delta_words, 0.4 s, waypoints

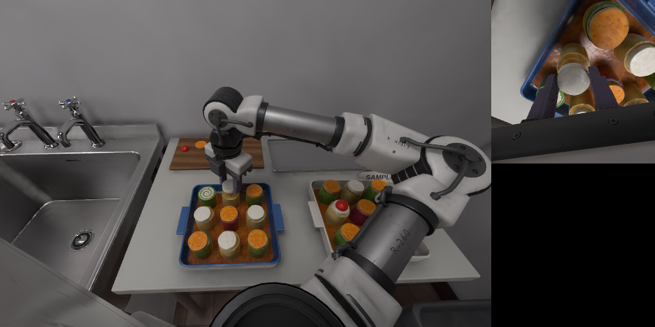R -42 409 330, -1 100 0, 77 1 -64, 40. Base. Head 22 45. Camera 509, 0 71 71, 100 0 0

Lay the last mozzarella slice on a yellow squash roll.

R left 1 down 18 near 1 tipaway 0 close 2
